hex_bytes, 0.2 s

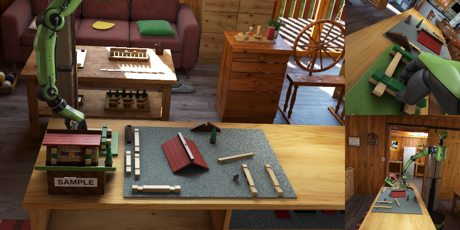R -333 979 1543, 0 100 1, 100 0 9, 15, tips 15 31 124, 24 61 125, 6 61 125, -10 43 56. Base. Camera 1036, 4 49 87, 100 -8 0

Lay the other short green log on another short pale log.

800800800800800800CE48007F1800804835801801836802800800800800800800
